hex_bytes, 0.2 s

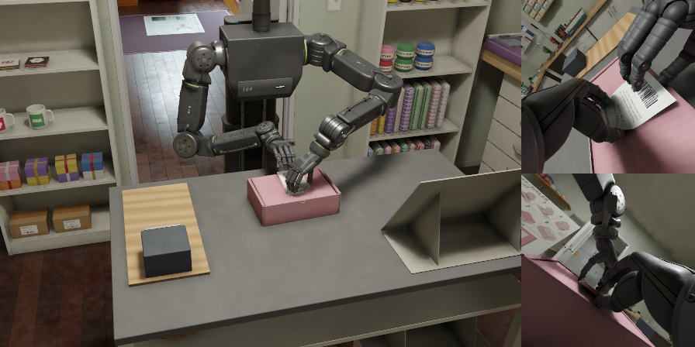R 107 873 1462, 24 59 -77, 17 -81 -56, 23, tips 12 20 105, 18 55 105, 3 56 105, -10 56 102, -23 58 92. L 131 889 1392, 0 100 0, 92 0 40, 44, tips 13 -11 104, 17 -68 105, 4 -67 105, -11 -68 102, -23 -70 92. Base. Camera 975, 1 52 85, 100 -1 0

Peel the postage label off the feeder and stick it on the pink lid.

6EF84A739800800800AC5800800800800800800800800800800800800800800800800804800800800800745800800800800800800800800800800800800800800800800800800
